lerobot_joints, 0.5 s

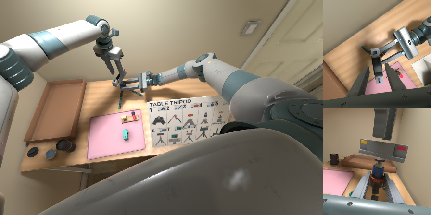R joints 61 23 -114 54 37 46 -147, 713 -8 938, 30 94 -13, 95 -31 0, 40. L joints 85 6 -98 62 89 -80 15, 713 -7 1057, 0 0 -100, -66 -75 0, 48. Torso joints 904. Base. Camera 118 -28 1611, 44 -19 -87, -40 -92 0
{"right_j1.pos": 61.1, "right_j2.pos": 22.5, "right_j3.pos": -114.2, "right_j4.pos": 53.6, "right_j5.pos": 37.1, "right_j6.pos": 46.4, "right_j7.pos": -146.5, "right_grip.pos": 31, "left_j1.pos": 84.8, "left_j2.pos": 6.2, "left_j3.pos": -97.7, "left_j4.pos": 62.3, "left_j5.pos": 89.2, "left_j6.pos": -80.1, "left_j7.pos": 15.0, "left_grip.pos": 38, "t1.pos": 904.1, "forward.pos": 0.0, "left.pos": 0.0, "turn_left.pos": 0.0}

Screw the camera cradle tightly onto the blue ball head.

{"right_j1.pos": 61.2, "right_j2.pos": 22.5, "right_j3.pos": -114.4, "right_j4.pos": 53.6, "right_j5.pos": 37.0, "right_j6.pos": 46.2, "right_j7.pos": -146.5, "right_grip.pos": 24, "left_j1.pos": 83.4, "left_j2.pos": 5.8, "left_j3.pos": -98.0, "left_j4.pos": 61.4, "left_j5.pos": 88.3, "left_j6.pos": -79.1, "left_j7.pos": 14.9, "left_grip.pos": 38, "t1.pos": 904.0, "forward.pos": 0.2, "left.pos": 0.0, "turn_left.pos": 0.0}
